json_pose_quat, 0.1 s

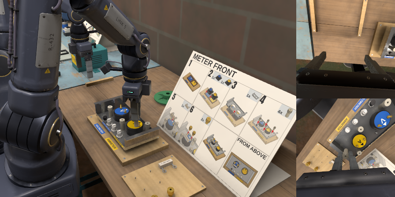R 358 -144 137, 0 -1 -100, 67 74 -1, 17. L 336 237 151, 1 0 -100, 1 -100 0, 110. Base. Camera 15 -777 595, 45 74 -49, 85 -52 0
{"right": {"position": [0.358, -0.144, 0.137], "rotation": [0.001, 0.361, 0.933, -0.005], "gripper": 0.017}, "left": {"position": [0.336, 0.237, 0.151], "rotation": [0.001, -1.000, -0.004, -0.003], "gripper": 0.110}, "base": [0.000, 0.000, 0.000]}

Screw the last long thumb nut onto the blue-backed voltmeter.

{"right": {"position": [0.382, -0.088, 0.136], "rotation": [0.000, 0.146, 0.989, -0.002], "gripper": 0.000}, "left": {"position": [0.335, 0.237, 0.151]}}
